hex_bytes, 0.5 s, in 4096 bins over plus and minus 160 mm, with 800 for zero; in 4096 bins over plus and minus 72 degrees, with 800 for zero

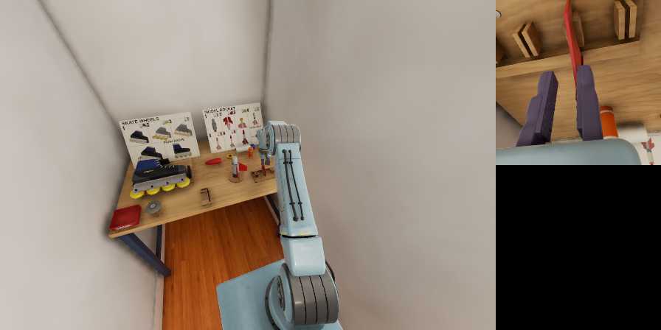R 94 656 737, 1 100 -1, -95 0 -32, 20. Camera 742, 0 67 74, 100 0 0

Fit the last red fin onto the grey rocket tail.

7FF801804800800800FFF
